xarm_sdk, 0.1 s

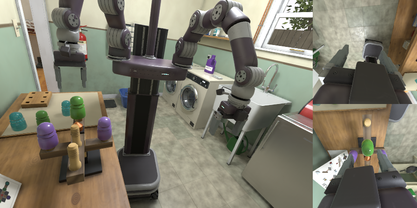R 338 -342 1115, 7 0 -100, -40 92 -3, 72. L 514 252 1039, 0 0 -100, 0 -100 0, 94. Base. Camera 915 -133 1351, -87 21 -45, 16 98 15
right.set_servo_cartesian([338.4, -342.3, 1114.7, -178.2, 3.7, -156.6])
right.set_gripper_position(648)
left.set_servo_cartesian([514.3, 251.6, 1038.6, 180.0, 0.1, 0.0])
left.set_gripper_position(850)
base.move(0.0, 0.0, 0.0)

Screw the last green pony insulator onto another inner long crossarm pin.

right.set_servo_cartesian([312.4, -379.9, 1103.3, -178.2, 1.9, -135.5])
left.set_servo_cartesian([514.4, 251.7, 1038.6, 180.1, 0.1, 0.0])
